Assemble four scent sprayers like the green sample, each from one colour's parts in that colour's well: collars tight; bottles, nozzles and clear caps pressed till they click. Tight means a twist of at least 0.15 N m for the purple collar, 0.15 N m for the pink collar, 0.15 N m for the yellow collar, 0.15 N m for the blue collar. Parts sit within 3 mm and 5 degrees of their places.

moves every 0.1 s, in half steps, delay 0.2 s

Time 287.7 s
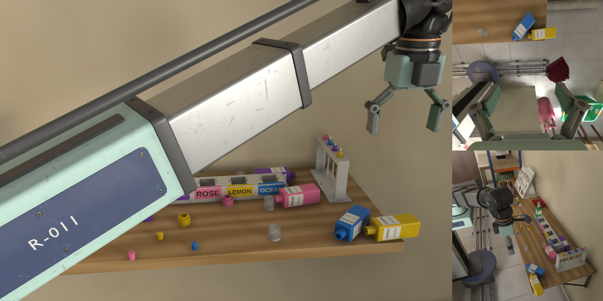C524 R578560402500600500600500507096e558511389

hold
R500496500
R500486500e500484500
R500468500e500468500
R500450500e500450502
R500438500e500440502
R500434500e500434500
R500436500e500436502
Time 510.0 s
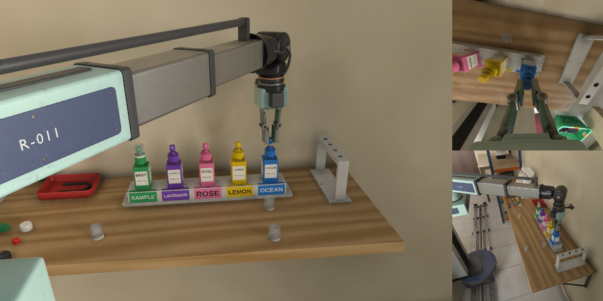C524 R530591477501600499597500525013e516534456

R502516500
R502524500502500502500
R502530500
R502534500
R502534502
hold
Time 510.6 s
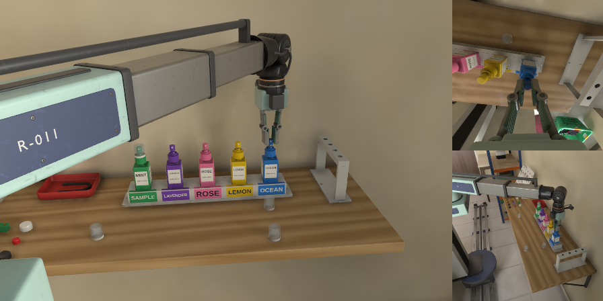C524 R530592477500600501597500525013e517535456

R500520500
R500514500
R500506500
R500502500
R500500500
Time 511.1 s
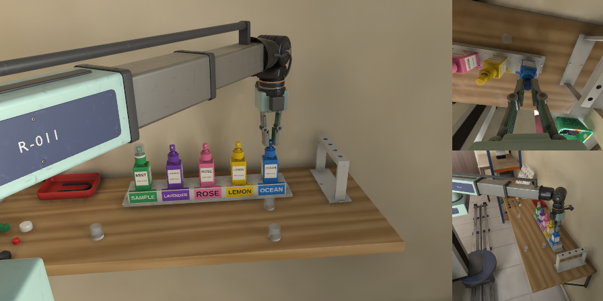C524 R530593477500600500597500525013e517536456

hold
hold
R500500498500500500512
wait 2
R500500500
hold
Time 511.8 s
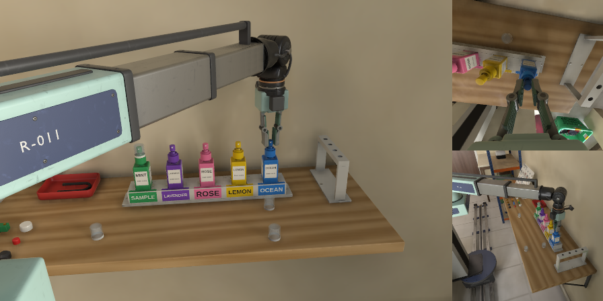C524 R530593477500600500597500525022e517536456

hold
R500476498
R498452490500500500509
R495440462
R491452430500500500515
R492496414
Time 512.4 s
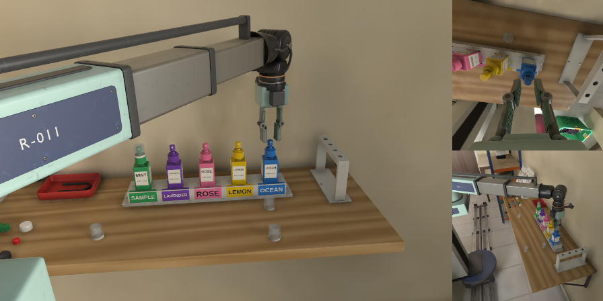C524 R530588476500600500597500525025e517533455

R492542418
R493584442
R495608462500500500503
R498616476
R498616482
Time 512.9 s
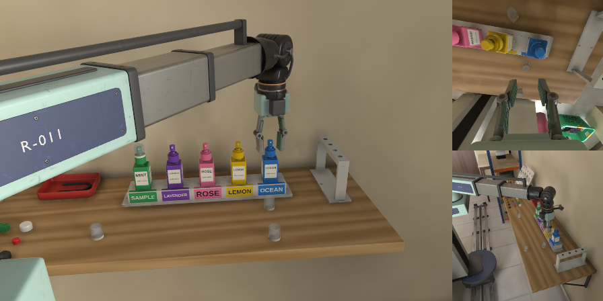C524 R528592461500600500597500525042e514534441

R498598488
R498576490
R500548494
R500526496
hold
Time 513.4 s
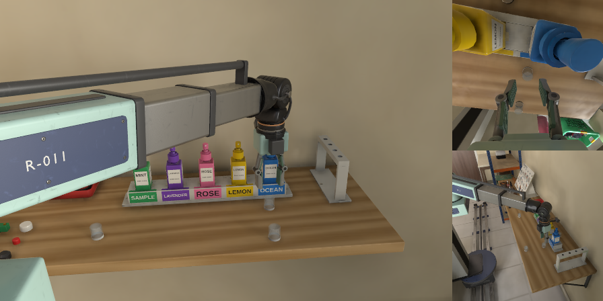C524 R528615457500600500597500525043e514555437

hold
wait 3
R500518500
R500534500
R500546500
R500544502
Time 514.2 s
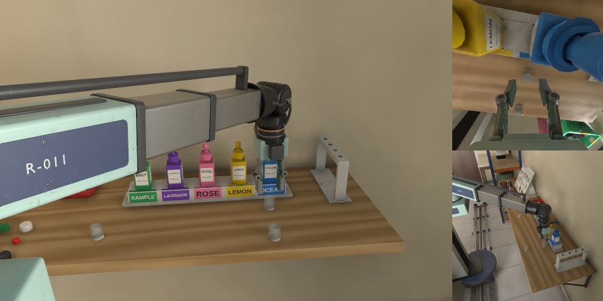C524 R528617457500600500597500525043e513558437

R500532500
R500518500
hold
hold
R500500500500498500460
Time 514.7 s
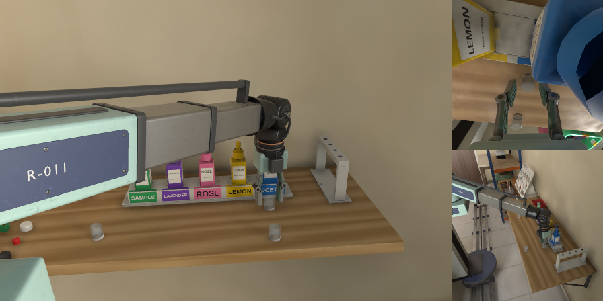C524 R528624457500600500597500525043e514563437

R500500500500498500460
R500500500500500500460
R500500500500500500474
hold
hold
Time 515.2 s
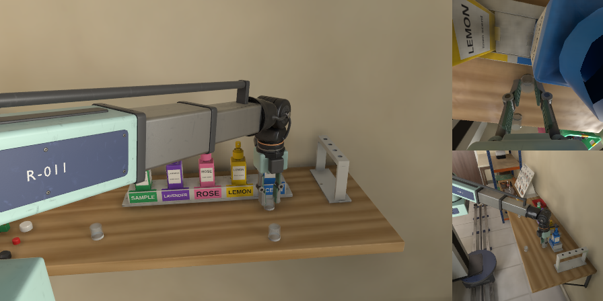C524 R528624457500600500597500526025e514563437

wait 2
R500474500
R500446500
R500414502
R500396506
R502384510
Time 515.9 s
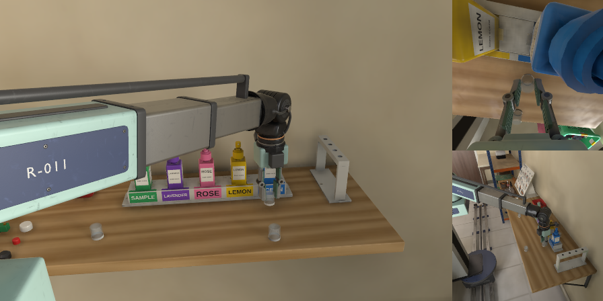C524 R528619457500600500597500526025e514560437

R502380512
R502378514
R502380518
R503382528
R505394542
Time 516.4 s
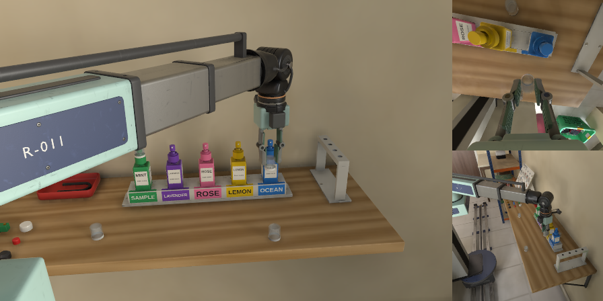C524 R528594459500600500597500526025e514539438

R509430568
R510472588
R508514580
R507534554
R504534524
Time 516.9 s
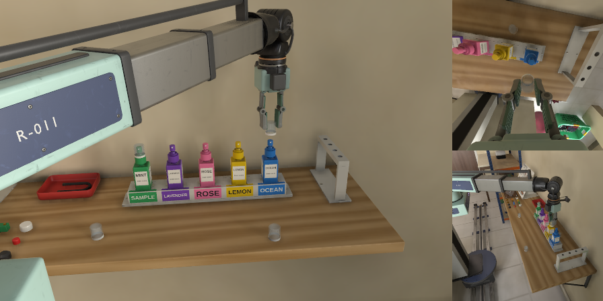C524 R530579473500600500597500526025e516523453

R502522510
R500510504
hold
hold
hold
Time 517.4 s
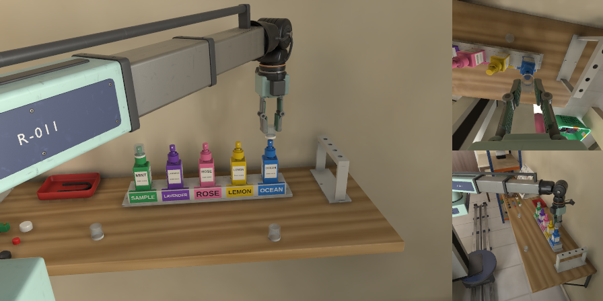C524 R530583477500600500597500526025e517527456

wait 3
R498514500500500498500
R498528500
R498538500
R500538500
R500530500
R500522500
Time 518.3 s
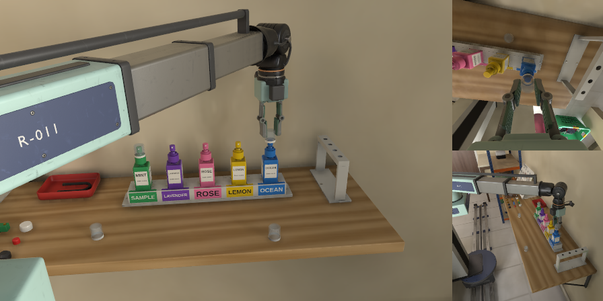C524 R530588477501600500597499526025e516532456

R500514500
hold
hold
R500510500
R502516502
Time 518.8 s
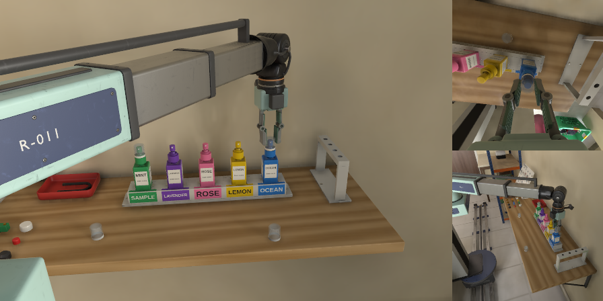C524 R530591477501600500597499526025e516535456

R502522502
R502526502
R502528502
hold
R500522502
R500516500
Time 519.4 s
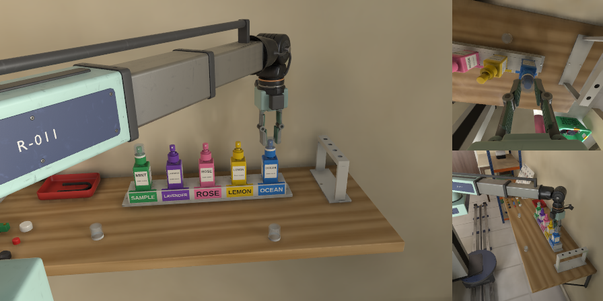C524 R530592477501600500597499526025e516535456

R500510500
R500506500
R500504500
hold
hold
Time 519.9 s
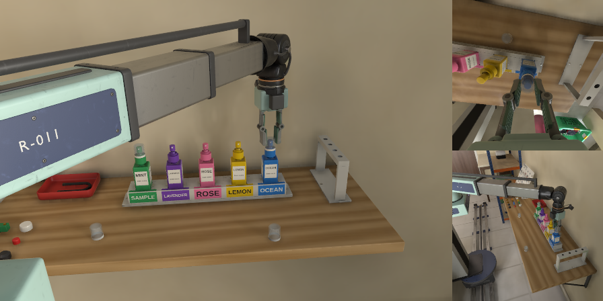C524 R530592477500600500597500526025e516535456

R500500500
R500498500
R500496500
R500496500500500500500
hold
hold
R500500500
hold
hold
hold
R500500500500500500514
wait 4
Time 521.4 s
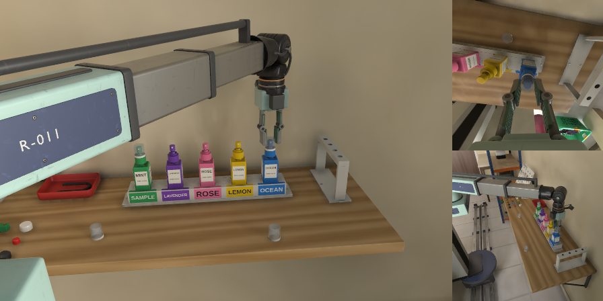C524 R530592477500600500597500526030e516535456

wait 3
R500472496
R498446486
R497434452
R496446414500500500503
R494468384
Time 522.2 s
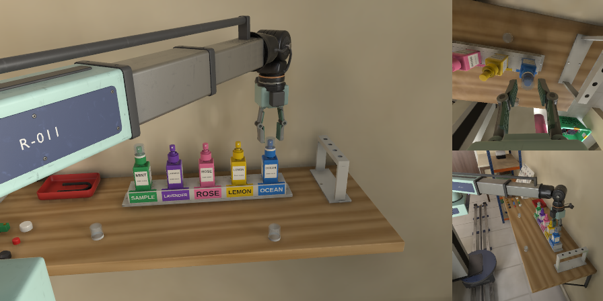C524 R530586476500600500597500526039e516529453

R495484372
R493498372
R493512372
R492536382
R494562394
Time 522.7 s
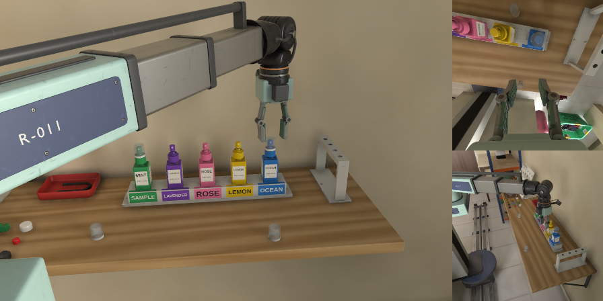C524 R529581454500600500597500526042e514525434

R496590416
R497608434
R497618450
R499618460
R499600468
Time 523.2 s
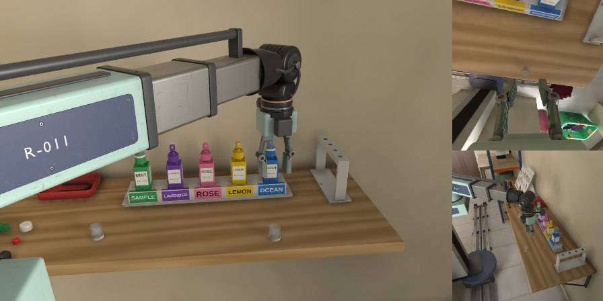C524 R528594433500600500597500526042e511537413

R498578476
R498548486
R500528492
hold
hold
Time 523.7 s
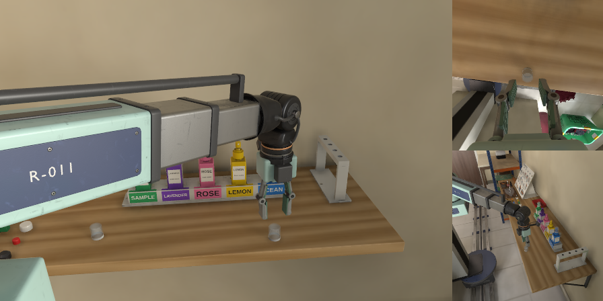C524 R527615426500600500597500526042e511554407

hold
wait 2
R500518500
R500534500
R500546500
R500544500
